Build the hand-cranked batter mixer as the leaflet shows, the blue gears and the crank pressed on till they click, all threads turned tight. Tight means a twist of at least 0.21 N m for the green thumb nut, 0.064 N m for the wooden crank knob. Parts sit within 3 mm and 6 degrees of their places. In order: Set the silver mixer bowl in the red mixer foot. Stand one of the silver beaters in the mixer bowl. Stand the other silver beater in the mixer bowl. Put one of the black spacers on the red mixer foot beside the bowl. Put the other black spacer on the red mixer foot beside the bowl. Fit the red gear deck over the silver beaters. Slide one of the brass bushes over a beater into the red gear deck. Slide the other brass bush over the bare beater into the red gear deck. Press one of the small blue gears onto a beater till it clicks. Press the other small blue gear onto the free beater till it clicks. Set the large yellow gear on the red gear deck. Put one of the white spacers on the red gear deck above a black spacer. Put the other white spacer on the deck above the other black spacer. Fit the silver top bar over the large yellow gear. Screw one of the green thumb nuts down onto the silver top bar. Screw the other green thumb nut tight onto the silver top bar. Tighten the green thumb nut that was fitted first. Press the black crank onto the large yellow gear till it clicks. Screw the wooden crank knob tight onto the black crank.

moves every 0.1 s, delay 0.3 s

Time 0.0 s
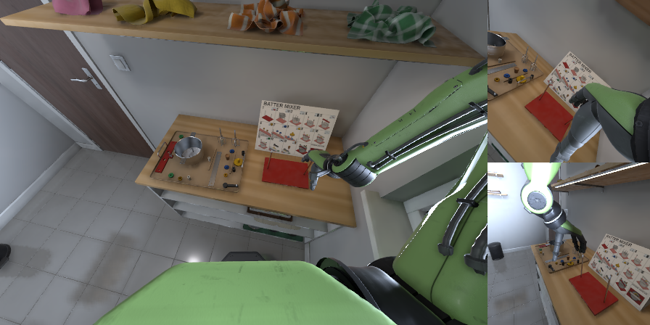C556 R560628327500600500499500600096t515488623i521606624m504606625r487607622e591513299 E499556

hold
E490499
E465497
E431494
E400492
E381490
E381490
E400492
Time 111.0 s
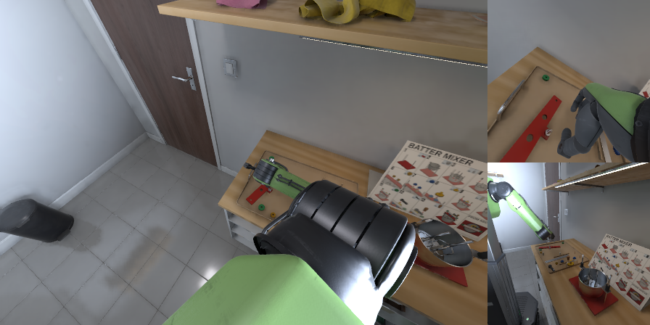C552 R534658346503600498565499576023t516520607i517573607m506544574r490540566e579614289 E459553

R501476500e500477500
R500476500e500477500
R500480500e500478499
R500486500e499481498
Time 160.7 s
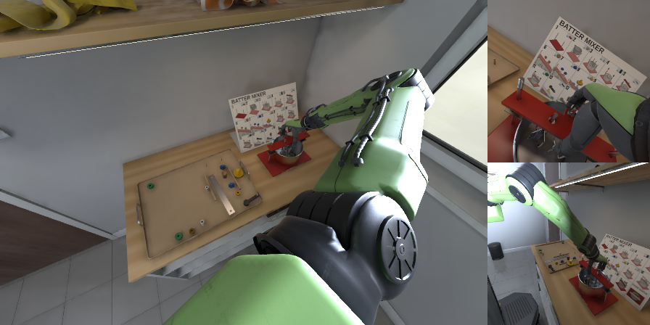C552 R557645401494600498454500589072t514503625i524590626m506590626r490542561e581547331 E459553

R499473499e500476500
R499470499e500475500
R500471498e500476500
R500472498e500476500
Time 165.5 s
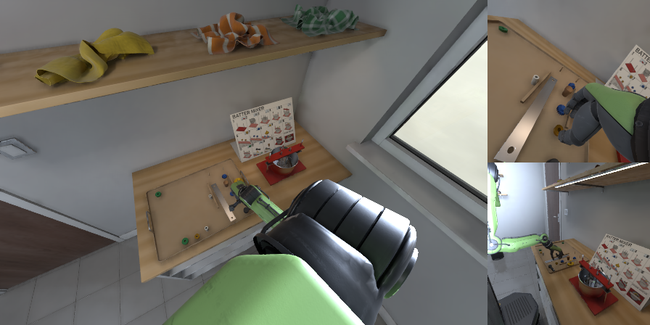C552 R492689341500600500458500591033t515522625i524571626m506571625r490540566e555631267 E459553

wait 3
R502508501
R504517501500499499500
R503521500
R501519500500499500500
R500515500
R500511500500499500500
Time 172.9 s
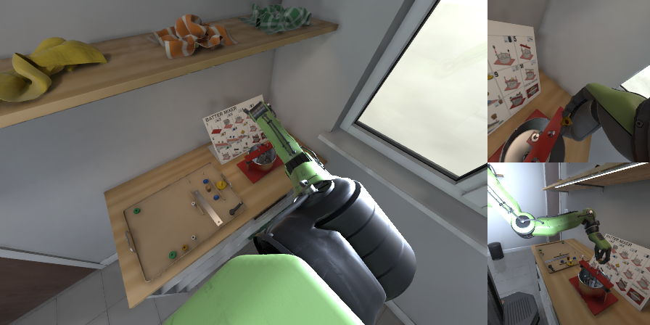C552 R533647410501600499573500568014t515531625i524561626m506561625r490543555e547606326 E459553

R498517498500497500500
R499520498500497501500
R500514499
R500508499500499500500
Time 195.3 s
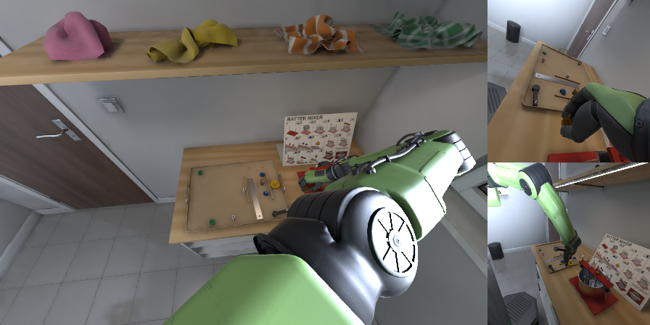C552 R577674346495600496404497528013t515531624i524559625m506561625r490543556e600565308 E459553

R515462516496491505500
R521461520497494502500
R526462522498497499500
R530467525500502496500
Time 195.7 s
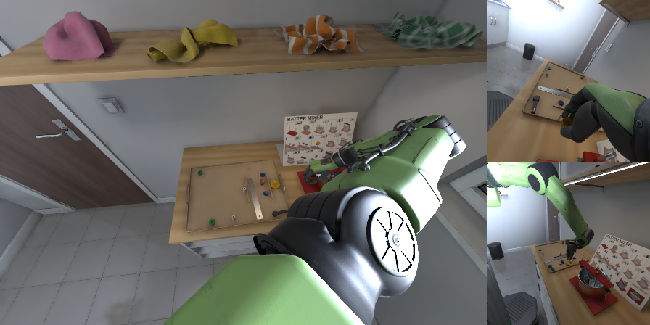C552 R580661350487598488401489512013t515531624i524559625m506561625r490543556e597561314 E459553

R533474525502507493500
R532485523504512492500
R529494520505515492500
R524504515506516493500
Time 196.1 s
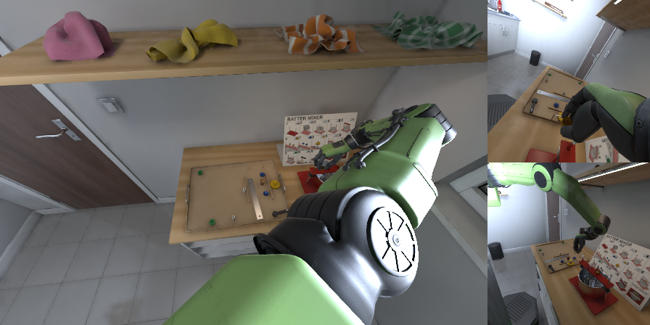C552 R590646359488598485401489508013t515531624i524559625m506561625r490543556e593558319 E459553

R520511511506516494500
R515517506505515496500
R510520504504513497500
R506519502503511499500
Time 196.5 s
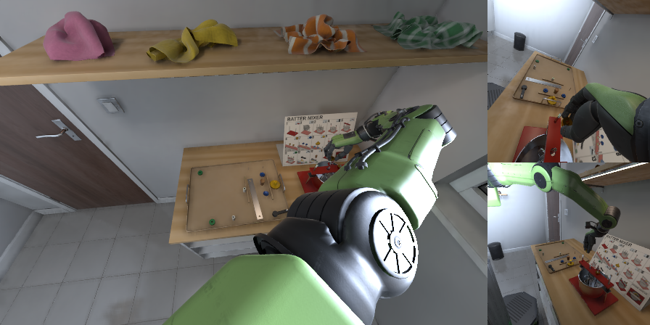C552 R602642368496600492404499526013t515531624i524559625m506561625r490543556e594559318 E459553

R503517500502509499500
R501514500501508500500
R500510500501507500500
R499505500
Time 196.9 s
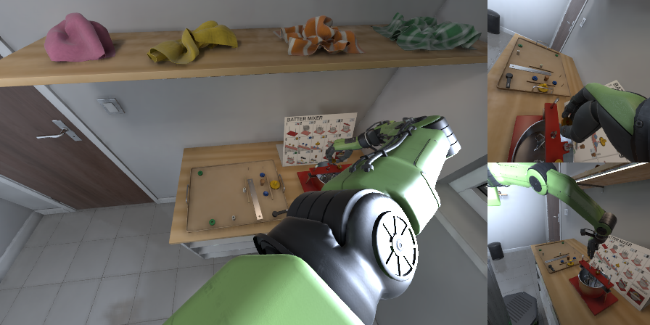C552 R607650370500600498410501544013t515531624i524559625m506561625r490543556e597563314 E459553

R499502500
hold
hold
R500503499500503500500
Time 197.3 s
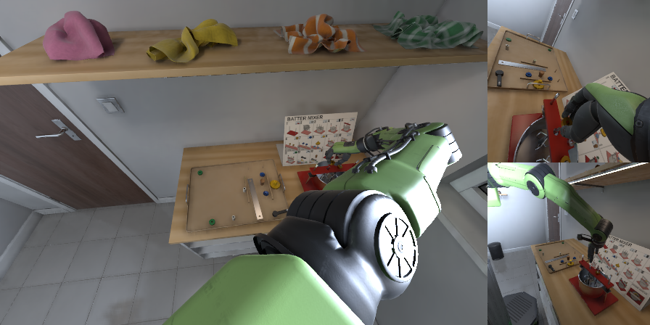C552 R607654370500600500415500552013t515531624i524559625m506561625r490543556e598565312 E459553

R501506499500506500500
R501508499500509500500
R501509500500509500500
R500509500500508500500
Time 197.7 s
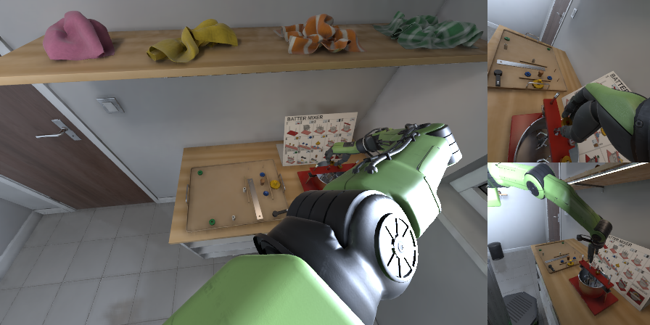C552 R607655370499600499416500554013t515531624i524559625m506561625r490543556e598565311 E459553

R500510500500507501500
R500508501500506500500
R500505501500504500500
R500502500500502500500
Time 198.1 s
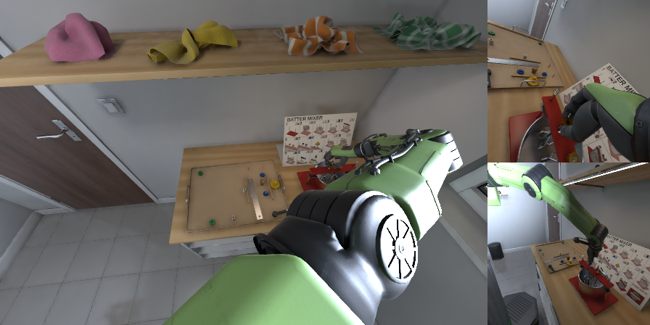C552 R607659370499600500423500564013t515531624i524559625m506561625r490543556e599567309 E459553

hold
hold
hold
R500504500500503500500
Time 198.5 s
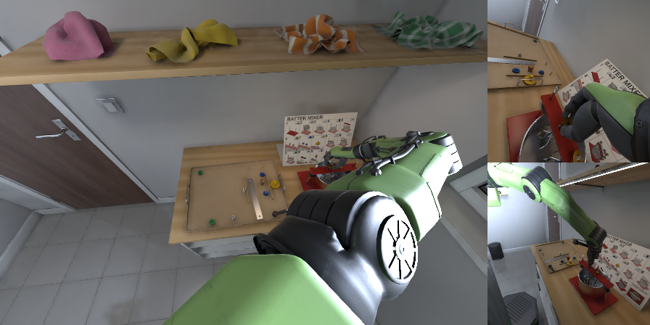C552 R607661370499600499427499568013t515531624i524559625m506561625r490543556e599568308 E459553

R500508500500507500500
R500510499500508500500
R501509500500508500500
R501507500500506500500
R500505500500505500500
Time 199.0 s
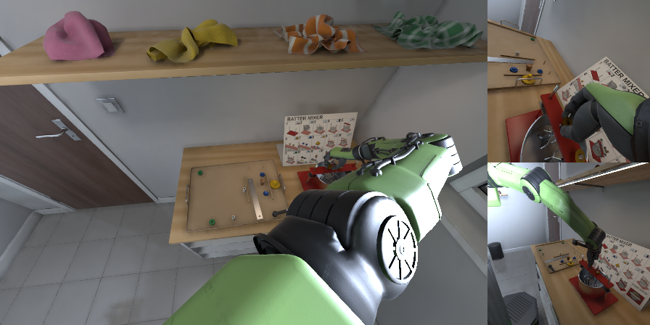C552 R607662370499600499430499571013t515531624i524559625m506561625r490543556e599569308 E459553

R499503500
hold
hold
R500502499500499500500
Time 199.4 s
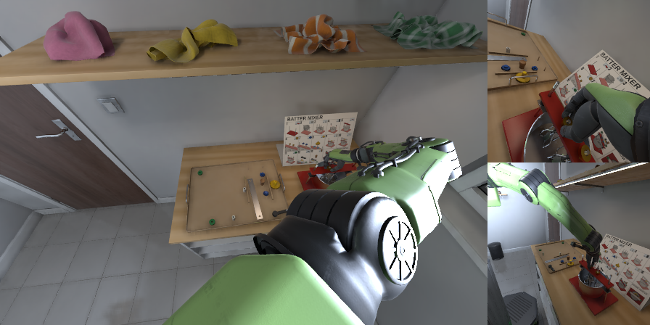C552 R608665370499600500436499577013t515531624i524559625m506561625r490543556e600570307 E459553

hold
R501502499500500500500
R501502500500501500500
hold
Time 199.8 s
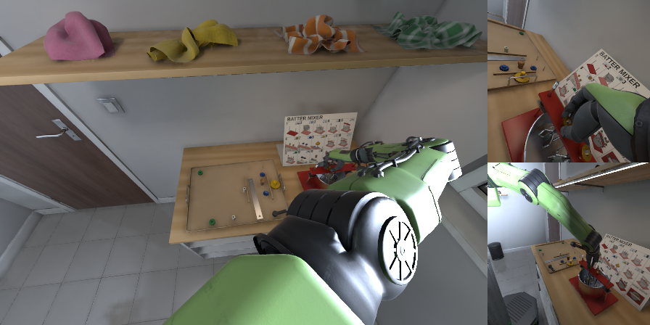C552 R608665370499600500437499578013t514531624i524559625m506561625r490543556e600570307 E459553

R500502500
hold
R500502499
hold
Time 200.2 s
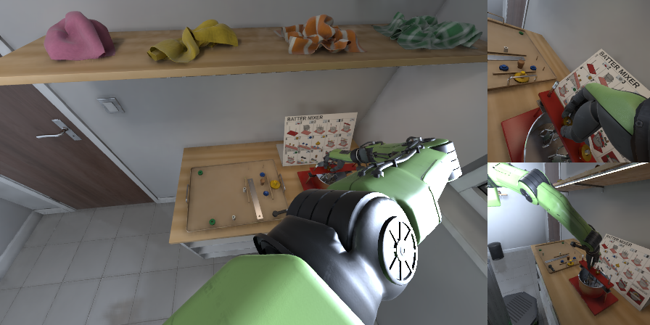C552 R608665370499600500437499578013t514531624i524559625m506561625r490543556e600570307 E459553

hold
R500500501
hold
R500501500
hold
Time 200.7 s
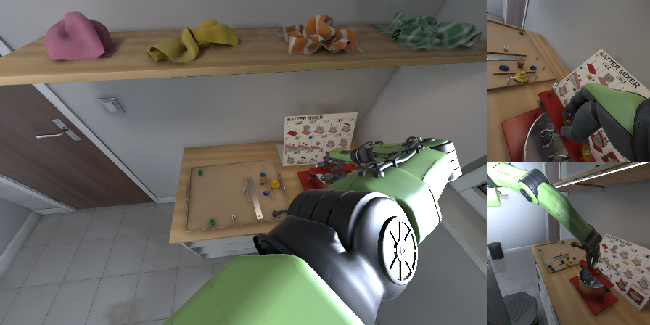C552 R608665370499600500437500578013t514531624i524559625m506561625r490543556e600570307 E459553

hold
hold
R500500499t501510497i499494498m500494497
R500501499t500504499i500498499m500498499
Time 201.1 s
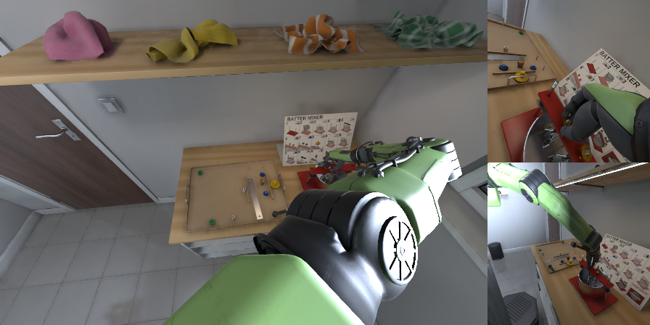C553 R608666370499600499437500578013t515531624i524559625m506561625r490543556e600570306 E459553

R500501499500499500500t500499500i500501500m500501500
R500500499t500498500i500502500m500502500
R500500499t500497500i499503500m500503500
Rt500496500i500504500m500504500
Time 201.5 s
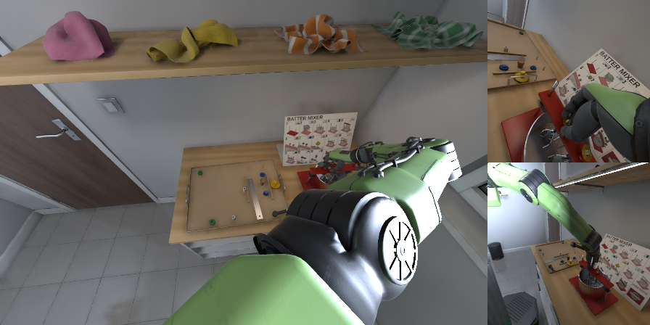C552 R608666370499600500437499578014t515531624i524559625m506561625r490543556e600570306 E459553

Rt501494500i500509500m500507500r500498504
Ri500509500m500505500r500497506
Rt501498500r500498508
R500499500i499501500
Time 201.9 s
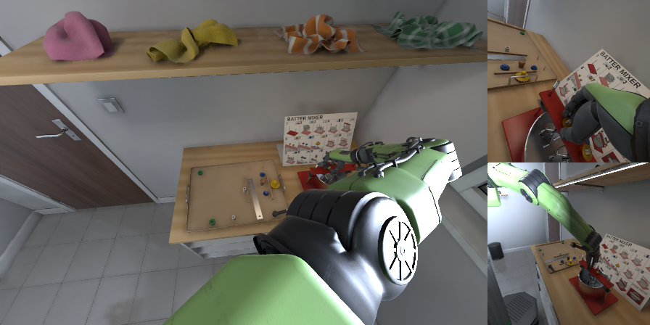C552 R608666370499600500437499577021t514528624i524563625m506564625r490543556e600570306 E459553

R500494500500496500500t500501500r500500504
R500490500500492500500i500498500
R499489500500491500500
R499490500500493500500r500500501
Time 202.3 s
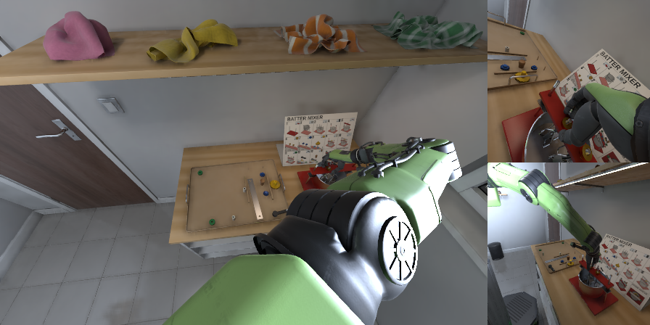C552 R608666370499600500437499577031t515523624i524571625m506569625r490540564e600570306 E459553

R499491500500494500500
R500492500500495500500
R500495499500497500500
hold
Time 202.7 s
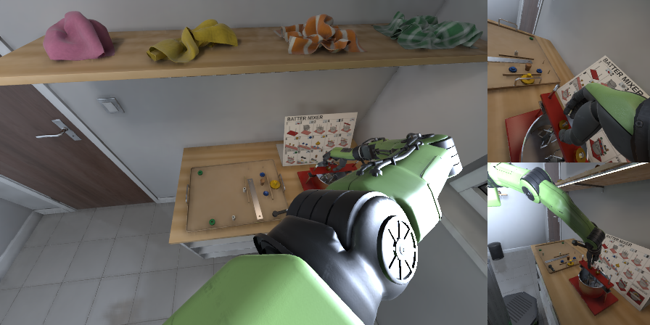C552 R608662370499600500429499570030t515524624i524569625m506569625r490540566e599569308 E459553

hold
hold
Rt500499501i500503501m500499500
Rt499490502i498512502m500490494
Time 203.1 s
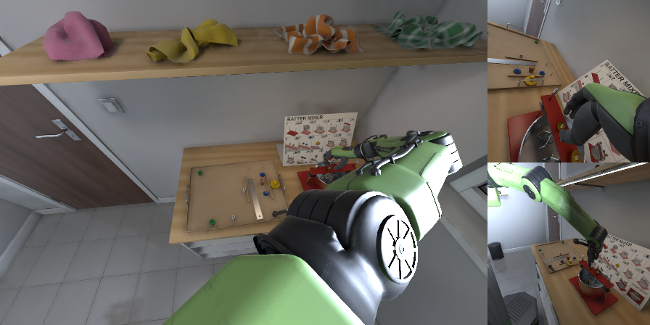C552 R608660370498600499425499567030t515524624i524569625m506569625r490540566e599568309 E459553

Rt499478501i496525501m499478477
Rt500469499i494530498m500478462
Rt501473497i494524496m499488461
Rm501495477
Ri497504498m501498490
Rm501499494
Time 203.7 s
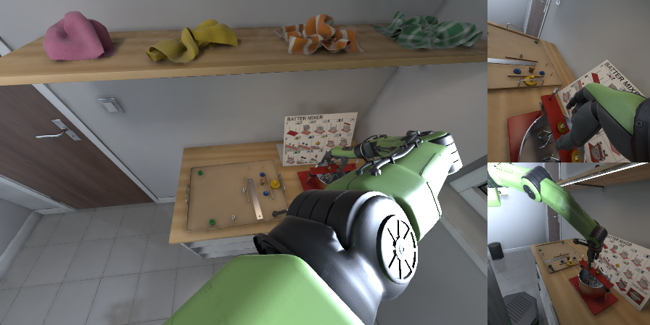C552 R608660370498600499425499567051t514504626i520593627m505548602r490540566e599568309 E459553

hold
Ri500501500
R499499502t500504501i500491502
R493494512t500511501i500481497
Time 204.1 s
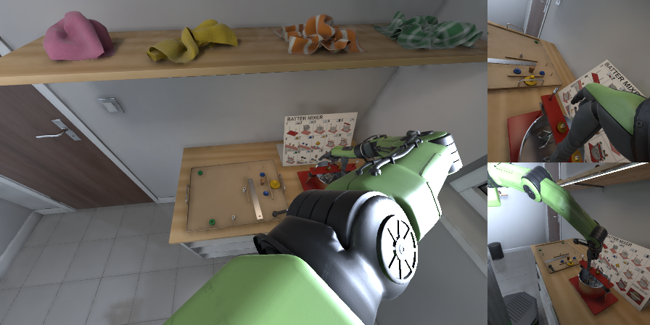C552 R608660370498600499425499567071t515488623i515605623m506543577r490540566e599568309 E459553

R484489523501502500500t500512501i500483496
R471490531502504502500t500512499i500486487
R462496532503507502500t500511494i501488486
R460502529505508501500t500512486i501489489
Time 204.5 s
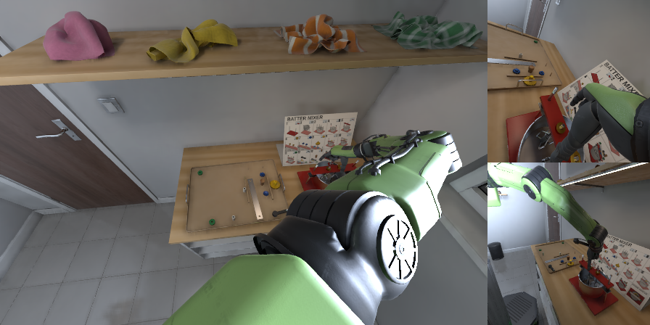C552 R607659372499600500426499567062t515492624i515595625m506544574r490540566e599567310 E459553

R464507525506509499500t500511484i501490495
R471509520507510496500t501510488
R477509517507510494500t501511494i501495500
R481509514508510494500t500507499i500499500
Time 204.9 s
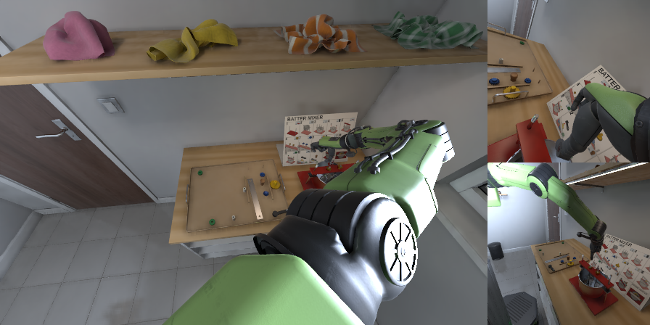C552 R594657384497600504431495573036t516509619i516576609m506544574r490540566e596564314 E459553

R483507511508510494500t500505499i501492498m500500499r500500499
R485505509508511493500t500499500i500499500m500499500r500501500
R486502507507511493500t501501499r500501500
R486501505507511493500t500504499i500498499r500500499
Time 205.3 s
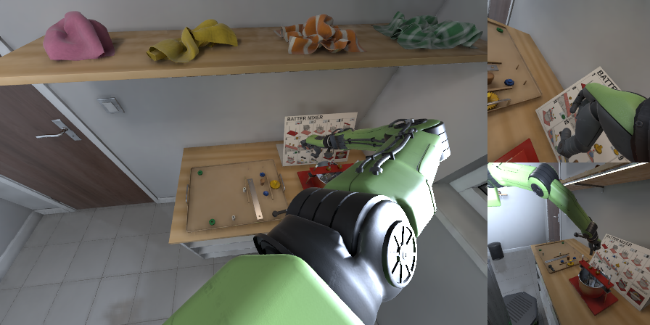C552 R583661392505599513442492581020t517522607i517569608m506544574r490540566e596565315 E459553

R487499503507512494500t501511496i502490495m500500497r500500497
R487496501507513494500t500501500i500501500m500501500r500499500
R488494500506513495500t500498501i499505502
R487492498506513496500
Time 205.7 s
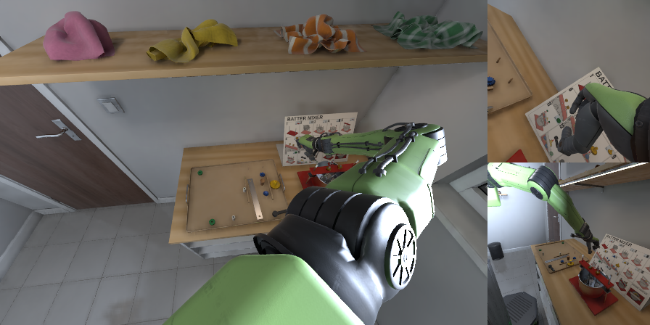C552 R578662395517596521454489588016t517524606i517567607m506543574r490541566e596567314 E459553

R487491496506514496500
R485489495506515498500
R484489493506516500500
R480489493505517503500
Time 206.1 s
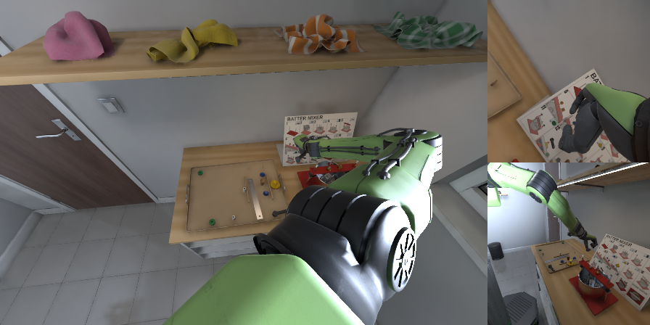C552 R573660395528593526470483594015t517526606i517568607m506544574r490540566e596570312 E459553

R478489494505517505500
R476490495504516508500
R474492496504516510500
R474495497503516511500
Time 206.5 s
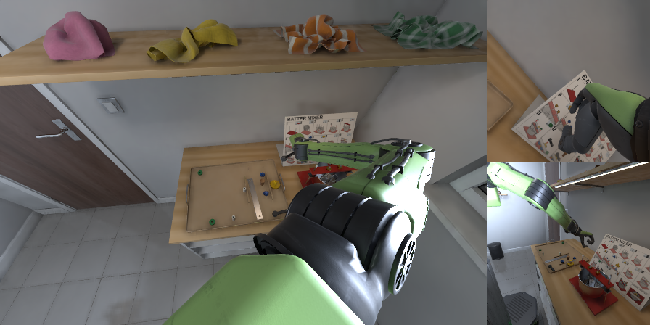C552 R567655393534590526491476597016t517525606i517568608m506544574r490540566e595578309 E459553

R474496498502516512500
R474497498501515512500
R473498497500515511500
R473499496498516511500
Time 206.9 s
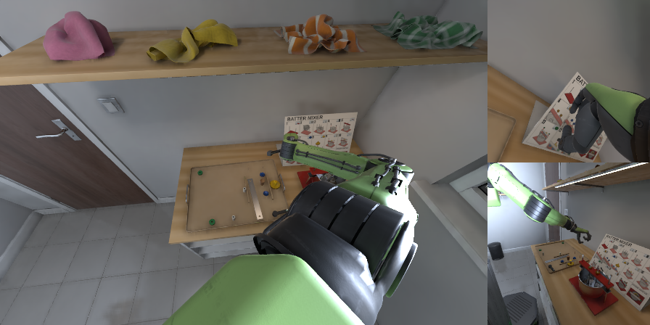C552 R556652391527593523517471594016t517525606i517568608m506544574r490540566e590591307 E459553

R474500495497516511500
R474501494496516510500
R475502494495515509500
R477503494494514508500
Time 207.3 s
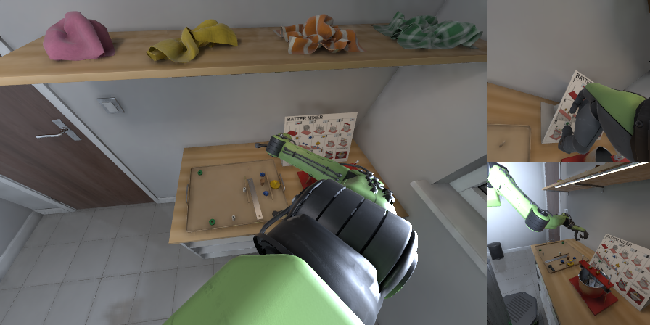C552 R545652389516597518542476588016t517525606i517568608m506544574r490540566e580603306 E459553

R480504493494513507500
R483504493494511505500
R487504494495509504500
R491504495496507503500
